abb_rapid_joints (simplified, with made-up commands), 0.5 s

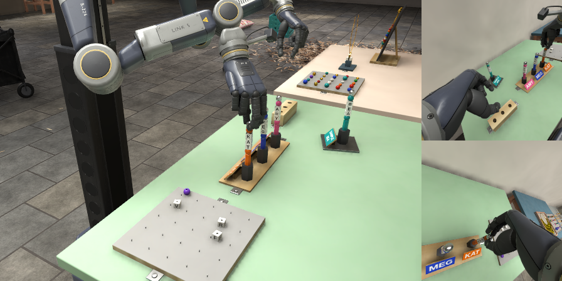R joints 17 36 -61 87 -5 -99 78, 522 -113 147, 0 0 -100, 79 -62 0, 13, tips 15 32 125, 24 59 125, 6 61 126, -10 42 56, -22 42 51. L joints 68 24 -35 95 62 -92 -30, 451 302 205, 1 -41 -91, -93 33 -15, 18, tips 15 -23 124, 15 -71 126, 6 -43 74, -10 -40 66, -21 -39 59. Torso joints 704. Base. Camera 824 -792 487, -45 76 -47, 86 51 0
T_ROB_R: MoveAbsJ [16.6,36.4,-61.3,87.3,-5.1,-99.1,78.2], v10, fine, tool0;
T_ROB_R: g_MoveTo 13.3;
T_ROB_R: Set_thumb [14.8,31.7,124.5];
T_ROB_R: Set_index [24.4,59.0,125.5];
T_ROB_R: Set_middle [6.4,61.0,125.6];
T_ROB_R: Set_ring [-9.8,41.7,55.8];
T_ROB_R: Set_little [-21.9,41.7,50.7];
T_ROB_L: MoveAbsJ [67.6,24.0,-35.2,94.8,62.0,-91.9,-30.4], v10, fine, tool0;
T_ROB_L: g_MoveTo 18.5;
T_ROB_L: Set_thumb [15.2,-23.4,124.2];
T_ROB_L: Set_index [15.3,-70.5,125.6];
T_ROB_L: Set_middle [6.3,-43.2,74.1];
T_ROB_L: Set_ring [-9.8,-40.0,66.2];
T_ROB_L: Set_little [-21.1,-38.8,59.5];
Set_torso [703.8];
Set_base [0.0,0.0,0.0];

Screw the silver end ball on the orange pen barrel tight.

T_ROB_R: MoveAbsJ [43.1,36.4,-73.8,95.4,23.3,-69.4,21.0], v300, fine, tool0;
T_ROB_R: g_MoveTo 21.1;
T_ROB_R: Set_thumb [14.9,27.9,124.5];
T_ROB_R: Set_index [23.4,64.4,125.5];
T_ROB_R: Set_middle [6.4,64.6,125.6];
T_ROB_R: Set_ring [-9.7,40.3,63.7];
T_ROB_R: Set_little [-20.8,39.4,58.4];
T_ROB_L: MoveAbsJ [67.5,24.0,-35.2,94.7,61.9,-91.8,-30.4], v10, fine, tool0;
T_ROB_L: g_MoveTo 18.1;
T_ROB_L: Set_thumb [15.1,-23.0,124.1];
T_ROB_L: Set_index [14.9,-69.9,124.8];
T_ROB_L: Set_middle [6.3,-43.3,74.3];
T_ROB_L: Set_ring [-9.9,-40.0,65.9];
T_ROB_L: Set_little [-20.8,-38.8,59.5];
Set_base [0.1,0.0,0.0];
